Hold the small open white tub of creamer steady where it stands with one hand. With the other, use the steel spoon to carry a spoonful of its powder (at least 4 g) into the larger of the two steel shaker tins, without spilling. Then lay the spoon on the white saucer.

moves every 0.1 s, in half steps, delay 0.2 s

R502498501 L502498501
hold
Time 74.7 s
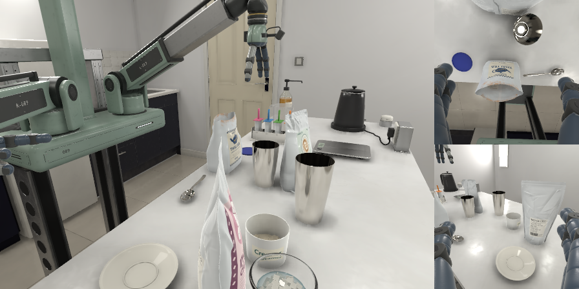C519 R418535354597507523523493403126t500425646i512574647m488574647e359530365 L530516468501600500453500412126t500575645i512426647m488426647e510466480

hold
R500498500
hold
L500500500
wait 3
R503500505499500502500t500501500i500499500m500499500
R516512521494496508500t500512500i500488500m500488500
R534528543486490517500
R555544568477482528500t500510499i500490499m500490499
R570556585473478537500t500507499i500490499m500490499
R578564597469474542500t500506500i500489500m500489500 L500498503
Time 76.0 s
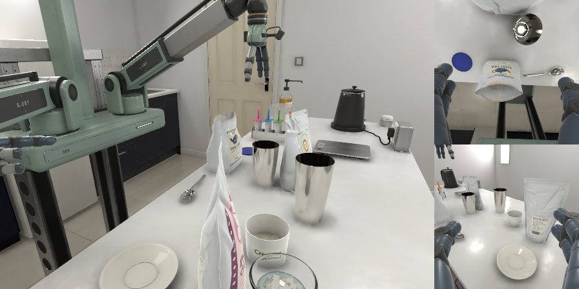C519 R421538358596513525527490404109t500436646i512562647m488562647e364529368 L530516468501600500453500412126t500575645i512426647m488426647e510466480

R583568604466472545500t500506500i500488500m500488500
R585572605465470546500t500506500i500488498m500488498
R583572607464468548500t500507500i500488494m500488494
R583572607464468548500t500508500i500487487m500487487
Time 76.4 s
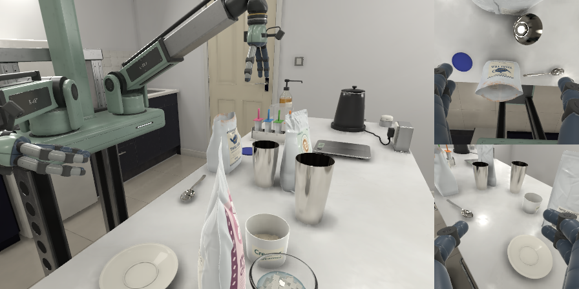C519 R434550374585540534544482412088t500444646i512549647m488549647e380525379 L530516468501600500453500412126t500575645i512426647m488426647e510466480

R582572608462468547500t500509499i500488487m500488487
R581572610462468547500t500509495i500489491m500489491
R578572613461468545500t500509491i500490496m500490496
R577570614459470544500t500510488i500491498m500491498
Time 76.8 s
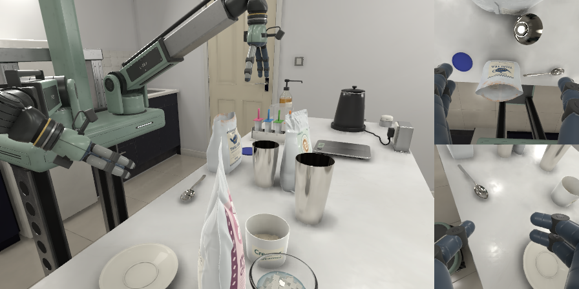C519 R448563392563569537565480427061t500454645i512532633m488532633e401522394 L530516469501600500453500412126t500575645i512426647m488426647e510466480

R575570617459470544500t500512488i500494499m500494499
R572570618457470543500t500510493
R570568616456472541500t500507497
R565562610458474538500t500505499i500499500m500499500
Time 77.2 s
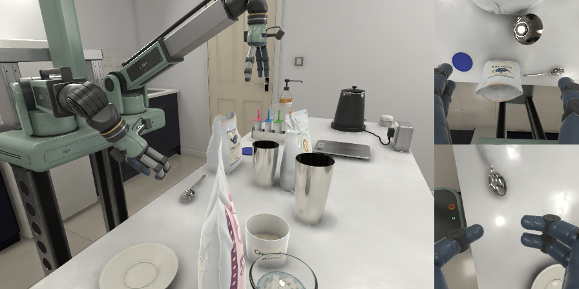C519 R460576411536589527582484444037t500468631i512522631m488522631e423523414 L530516469501600500453500412126t500575645i512426647m488426647e510465480

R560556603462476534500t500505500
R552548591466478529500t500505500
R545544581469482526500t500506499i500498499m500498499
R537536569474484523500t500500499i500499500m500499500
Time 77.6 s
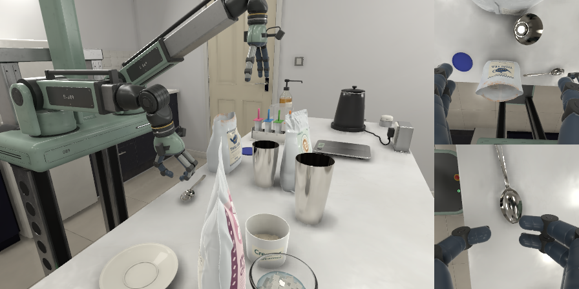C519 R471587429512599508592492461029t500475629i512521630m488521630e442527436 L530516469501600500453500412126t500575645i512426647m488426647e510466480

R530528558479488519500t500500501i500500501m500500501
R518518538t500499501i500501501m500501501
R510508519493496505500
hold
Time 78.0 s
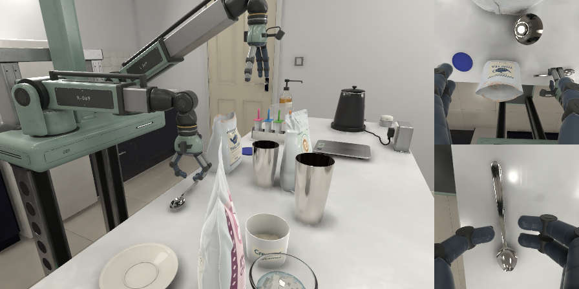C519 R477594440498600493595499470026t500478629i512521631m488521631e454532450 L530516469501600500453500412126t500575645i512426647m488426647e510466480

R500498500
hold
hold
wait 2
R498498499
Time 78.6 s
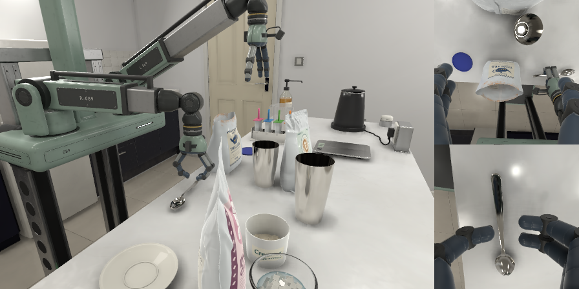C519 R478594441497600491596500471026t500478630i512521631m488521631e455532451 L530516469501600500453500412126t500575645i512426647m488426647e510466480

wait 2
R497506513498500499500
R495514525495498496500
R493524531493498496500
R494530526
R495532516
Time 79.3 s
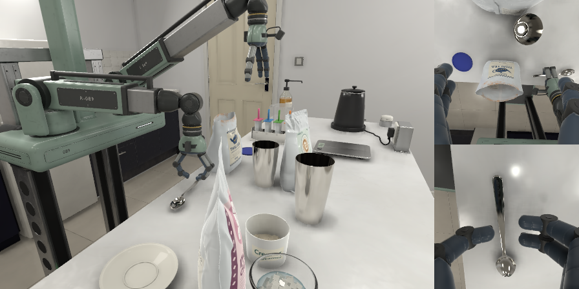C519 R477596444499599490596499471026t500478630i512521631m488521631e453534454 L530516469501600500453500412126t500575645i512426647m488426647e510466480

R497530510498500499500
R499524504
R500518503
hold
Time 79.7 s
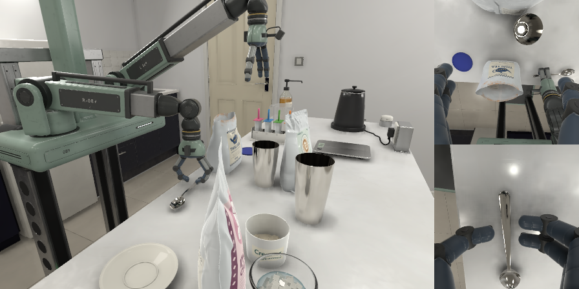C519 R476601446499599488596497472026t500478630i512521631m488521631e452538457 L530516469501600500453500412126t500575645i512426647m488426647e510466480

hold
R498500499
hold
hold
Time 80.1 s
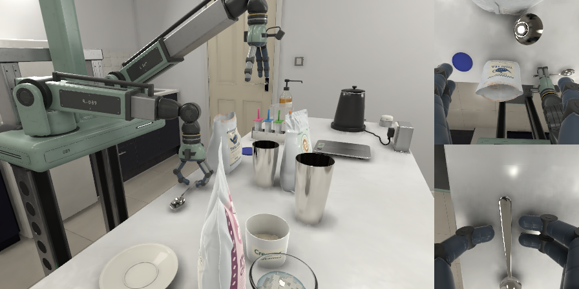C519 R477603447499599488596497472026t500478630i512521631m488521631e452539457 L530516469501600500453500412126t500575645i512426647m488426647e510466480

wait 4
R500500500t500505500i500495500m500495500
hold
Rt500505500i500494500m500494500
R500498500t500503500i500494500m500494500
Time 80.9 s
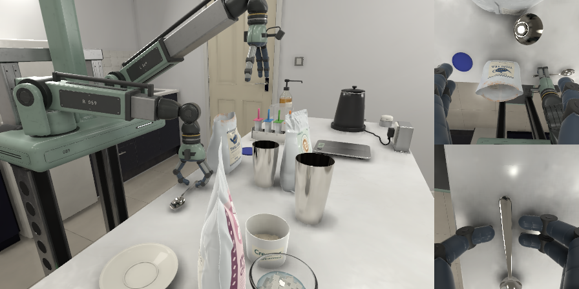C519 R476603446499599488596497472022t500480630i512519631m488519631e452539457 L530516469501600500453500412126t500575645i512426647m488426647e510466480

Rt500503500i500495500m500495500
Rt500503500i500494500m500494500
Rt500503500i500494500m500494500
Rt500504500i500494500m500494500
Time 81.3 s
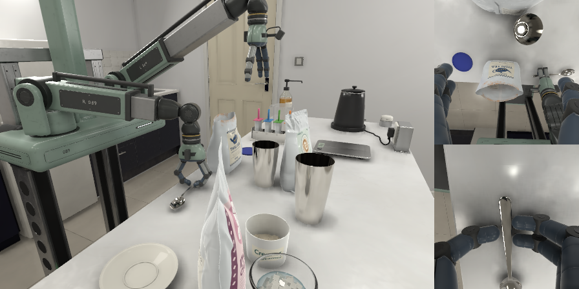C519 R476603446499599488596497472011t500484630i512512631m488512631e452539457 L530516469501600500453500412126t500575645i512426647m488426647e510466480

Rt500504499i500494499m500494499
Rt500502498i500498498m500498498
Rt500505496i500496497m500497497
Rt500507495i500495496m500495496
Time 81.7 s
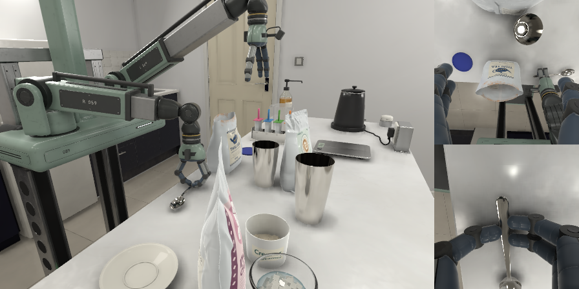C519 R477603446500599488596497472006t500486631i512509632m488508632e452539457 L530516469501600500453500412126t500575645i512426647m488426647e510466480

hold
Rt500508495i500493496m500494496
Rm500494497
hold
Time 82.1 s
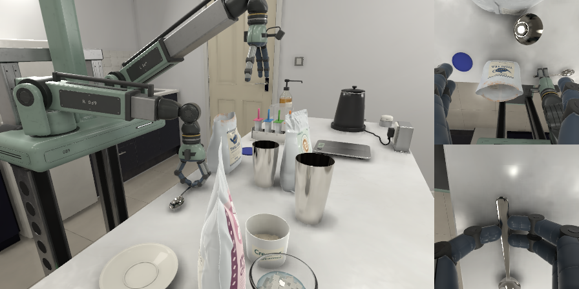C519 R476603446499599488596497472006t500486630i512509631m488508631e452539457 L530516469501600500453500412126t500575645i512426647m488426647e510466480

hold
Rt500504497i500497498m500497498
Rt500500499i500499500m500499500
Rt500498500i500502500m500502500
Rt500496500i500505500m500505500
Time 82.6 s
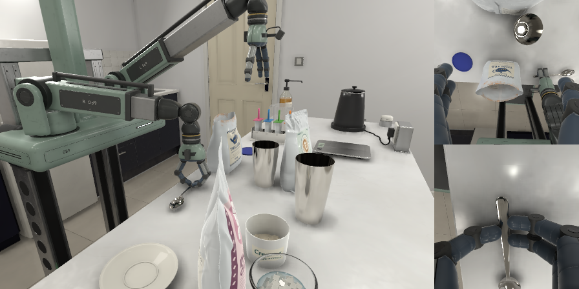C519 R476603446500599488596497472006t500485630i512509631m488508631e452539457 L530516469501600500453500412126t500575645i512426647m488426647e510466480

Rt500490500i500512500m500513500
Rt500493500i500511500
hold
Rt500500499i500503499
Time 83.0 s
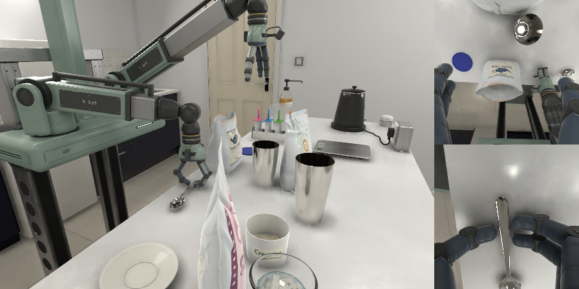C519 R476603446500599488596497472023t500478630i512518631m488518631e452539457 L530516469501600500453500412126t500575645i512426647m488426647e510466480

Rm500501499
hold
hold
hold
R500500500
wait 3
R498500499
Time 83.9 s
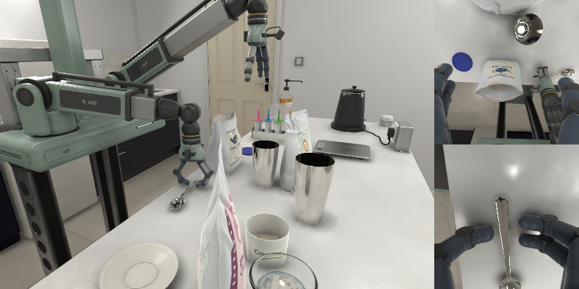C519 R476604446499599488596497472026t500477629i512521630m488521630e452539457 L530516469501600500453500412126t500575645i512426647m488426647e510466480

hold
R498502499
hold
hold
hold
R500500500
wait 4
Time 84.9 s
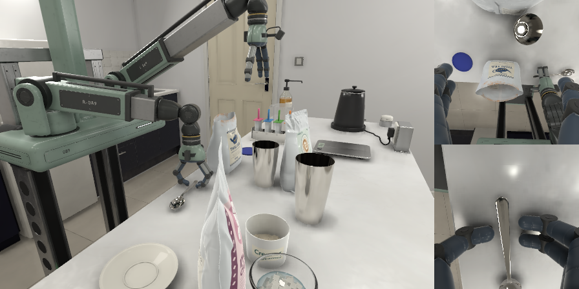C519 R476604446500599488596497472026t500477629i512521630m488521630e452540456 L530516469501600500453500412126t500575645i512426647m488426647e510466480

Rt500505500i500496500m500495500
R500500500
Ri500496500m500495500
Rt500503500i500496500m500495500
Ri500496501m500495500
Rt500503500i500496501m500495500
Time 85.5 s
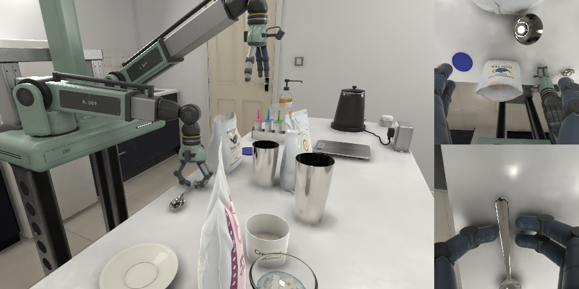C519 R477604446500599488596497472016t500482629i512516630m488515630e452540456 L530516469501600500453500412126t500575645i512426647m488426647e510466480

Rt500503500i500496501m500495500
Rt500504500i500496500m500495500
Rt500504500i500496500m500495500
Rt500499500i500496501m500501500
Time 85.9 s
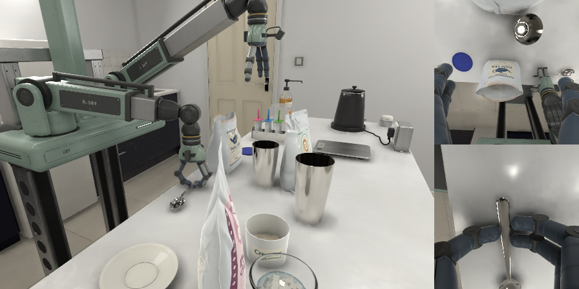C519 R477604446500599488596497472008t500486629i512512630m488510631e452540456 L530516469501600500453500412126t500575645i512426647m488426647e510466480

Ri500496501
Rt500502499i500500499m500498499
Rt500505498i500499499m500496499
hold
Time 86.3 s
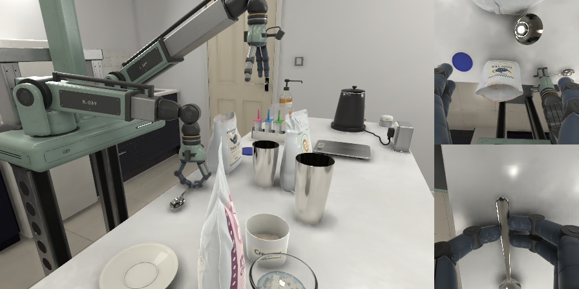C519 R477604446500599488596497472007t500485630i512509630m488510631e452540456 L530516469501600500453500412126t500575645i512426647m488426647e510466480

hold
Rt500503499i500498499
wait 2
R500500500 Lt500489500i500511500m500511500
R500498500 Lt500493503i500505502m500505502
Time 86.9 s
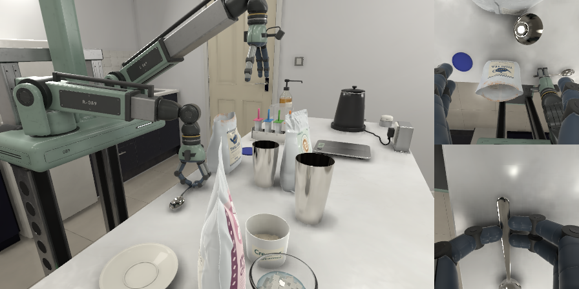C519 R476604446499599488596497472006t500487629i512510630m488509631e452540457 L530516469501600500453500412126t500575645i512426647m488426647e510466480

R500496500 Lt500498500i500502500m500502500
R500492500 Lt500499499i500503499m500503499
R501478496 Lt500499498i500502499m500502499
R503462490503502497500 Lt500498499i500503499m500503499
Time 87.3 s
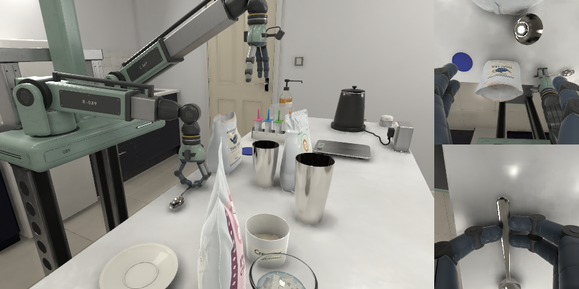C519 R476604446499599488596497472005t500487630i512510630m488509631e452539457 L530516469501600500453500412118t500569647i512433647m488433647e510466480

R510442472505506494500 Lt500498500i500501500m500501500
R518426453509508489500 Lt500487503i500510502m500510502
R528416425514512483500 Lt500498500i500501500m500501500
R537416404518514478500i500497499m500496498 Lt500495501i500505501m500505501
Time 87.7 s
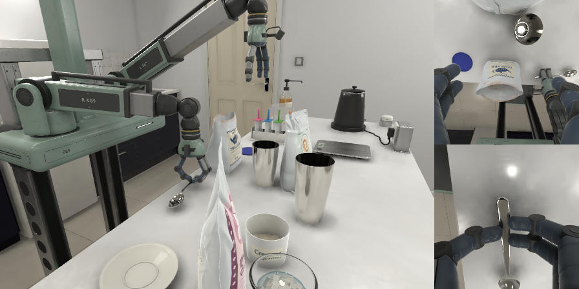C519 R478596443502599490595495470005t500487630i512510630m488509631e452533453 L530516469501600500453500412109t500563647i512437647m488437647e510465480

R543428396511502478500 Lt500505498i500497499m500497499
R547442401499486479500 Li500497499m500497499
R554456421485470480500
R565464437482462478500
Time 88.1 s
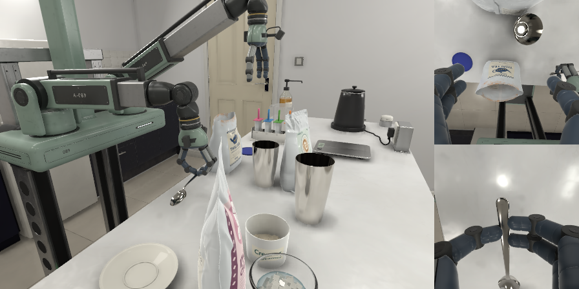C519 R485583427514599497593486467005t500486630i512509630m488508631e453523436 L530516469501600500453500412108t500563646i512438647m488438647e510466480

R584462445488468470500
R601454443500478462500 L498502496498500499500
R613444440513492456500 L496518473492502491500
R617440438522500454500 L492538447485504480500
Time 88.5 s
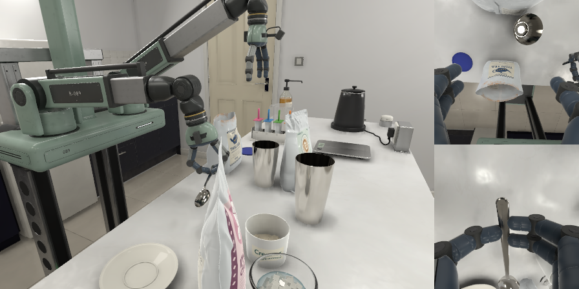C519 R498577416530595495594469486005t500486630i512509630m488508631e457520429 L530516469501600499453500412111t500565645i512437647m488437647e510466480

R617438438529506452500 L487562417478506470500
R613436437534512452500 L483578394473508463500
R603436437535518457500 L479586380470510460500
R592438438539524462500 L475590372469512459500
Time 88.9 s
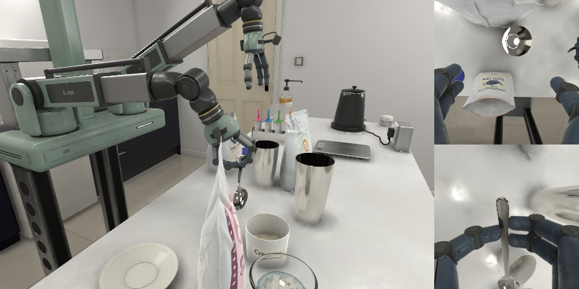C519 R519567406554584507583448478005t500486630i512509630m488508631e463517413 L529525457515598489450498413111t500565645i512437647m488437647e501474476

R576440441541530466500 L472590369470512460500
R562444442541534472500 L471590368469512462500
R549448447542538477500 L469590367471510463500
R537452448542540483500 L469588367471512463500
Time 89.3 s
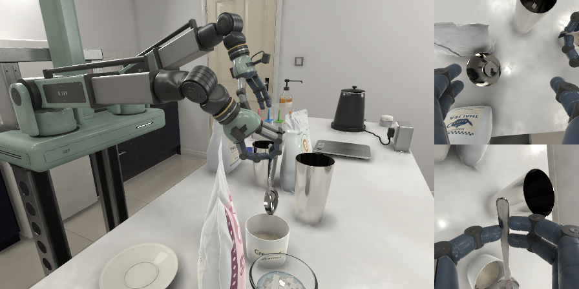C519 R533556396571569515566441454005t500486630i512509630m488508631e468516400 L526540434534589472444496418111t500565645i512437647m488437647e486492467

R527454455541542487500 L471588365471512463500
R520456457542542490500 L471588365472512462500
R514460457540542492500 L471588365470512460500
R513466459541540494500 L471588368472512462500
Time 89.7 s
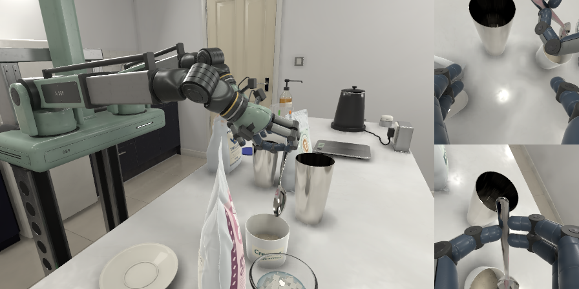C519 R539548388580559512547451427005t500486630i512509630m488508631e469514394 L521555411549575456438495422111t500565645i512437647m488437647e474512457

R510472462538538495500 L475584376473510463500
R511478465535536495500 L478580387477508465500
R510486469531532494500 L483574401480506468500
R509496474527528496500 L488566413483506470500
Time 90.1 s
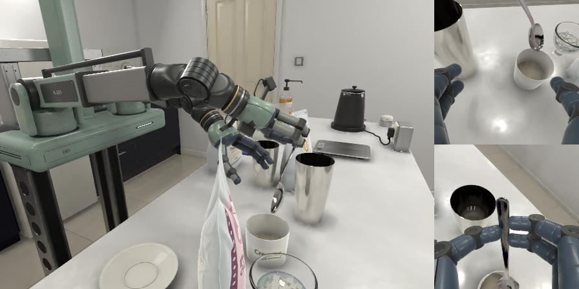C519 R541543381584554506527469409005t500486630i512509630m488508631e469513391 L517569390561555443433498426111t500565645i512437647m488437647e466533446

R506514479521522496500 L491558428487506474500
R504526485514516499500 L493548442489504478500
R502524491508510499500 L495530462
L495514481
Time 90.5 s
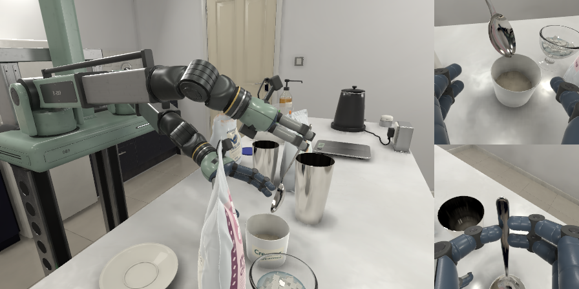C519 R543545376586552502513482403005t500486630i512509630m488508631e470515390 L516579377567541437431503428111t500565645i512437647m488437647e463550436

hold
hold
hold
hold
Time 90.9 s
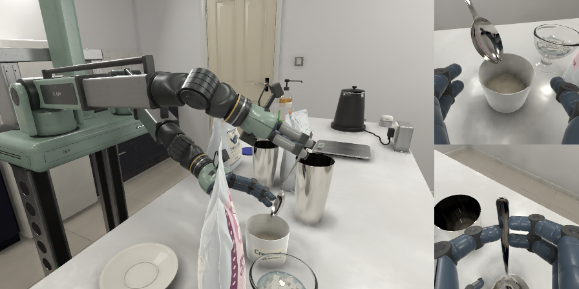C519 R543547376586552501511483402005t500486630i512509630m488508631e470517390 L515581374567538436430503428111t500565645i512437647m488437647e462553434

hold
hold
L500496503
R500496503
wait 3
L505512497
L512526492
L517542485
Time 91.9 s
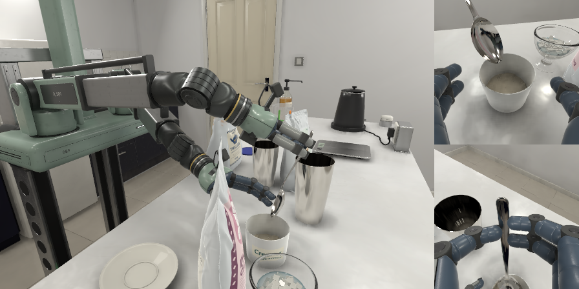C519 R543546376586552501511483402005t500486630i512509630m488508631e470517390 L516581374567538436430503428111t500565645i512437647m488437647e462553434

L518548484
L518546484
L520542485t500494500i500505500m500505500
L517534485
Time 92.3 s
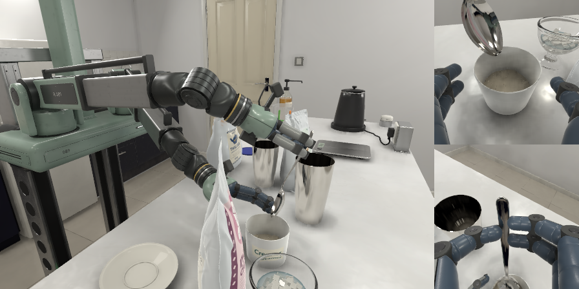C519 R543547376586552501511483402005t500486630i512509630m488508631e470517390 L519589372567538436430503428111t500565645i512437647m488437647e465559431

L516528487t500498500i500501500m500501500
Lt500496501i500502501m500502501
L504508498t500499500i500501500m500501500
L500502500i500503500m500503500
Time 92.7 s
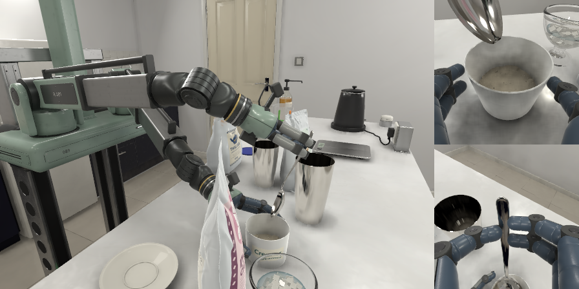C519 R543547376586552501511483402005t500486630i512509630m488508631e470517390 L521594369567538436430503428103t500560646i512440647m488440647e468564429

Lt500498500i500503500m500503500
Lt500497500i500504500m500504500
Lt500497500i500504500m500504500
Lt500497500i500504500m500504500
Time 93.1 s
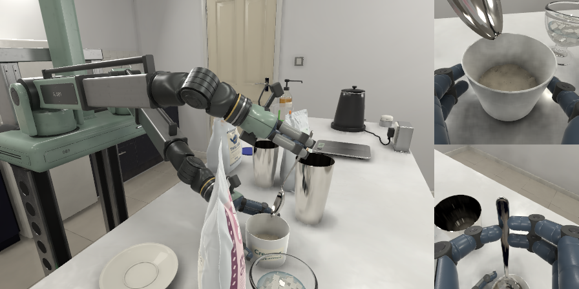C519 R543547376586552501511483402005t500486630i512509630m488508631e470517390 L521595369567538436430503428096t500557646i512444647m488444647e468565429

Li500504500m500504500
Lt500497500i500504500m500504500
Lt500502500i500504500m500504500
Li500504500m500504500
Li500504500m500504500
Li500504500m500504500
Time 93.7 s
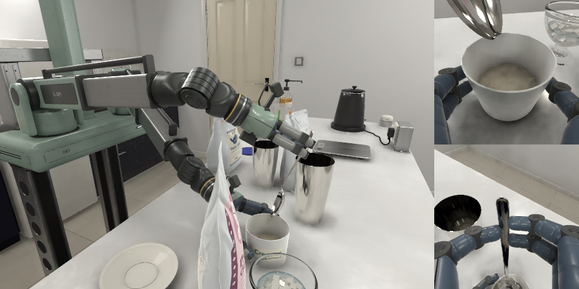C519 R543547376586552501511483402005t500486630i512509630m488508631e470517390 L521595369567538436430503428088t500556646i512450647m488451647e468565429

Li500505500m500504500
Lm500505500
Li500499500m500505500
Lm500505500
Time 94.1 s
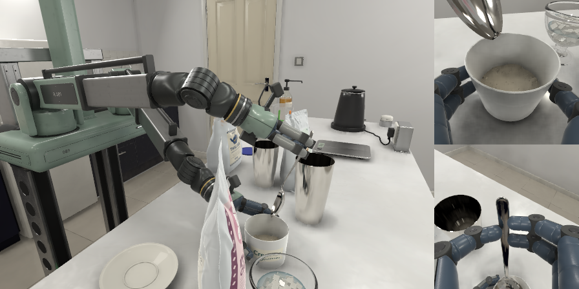C519 R543547376586552501511483402005t500486630i512509630m488508631e470517390 L521595369567538436430503428085t500557646i512454647m488456647e468565429

Lm500505500
Lt500492500i500502500m500501500
Lt500488500i500506500m500503500
Lt500485500i500508500m500506499
Lt500488500m500509499
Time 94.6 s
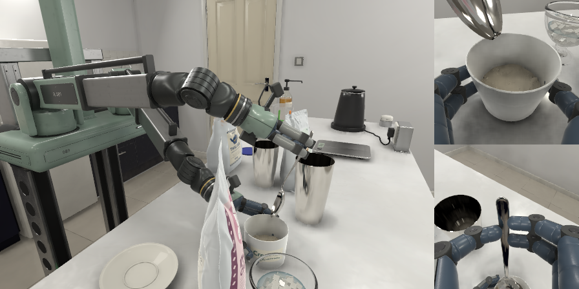C519 R543547376586552501511483402005t500486630i512509630m488508631e470517390 L521595369567538436430503428082t500555645i512453647m488457647e468565429

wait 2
R496516502501496498500
R493536499502492494500
R488558498504490493500
R490568497504490493500
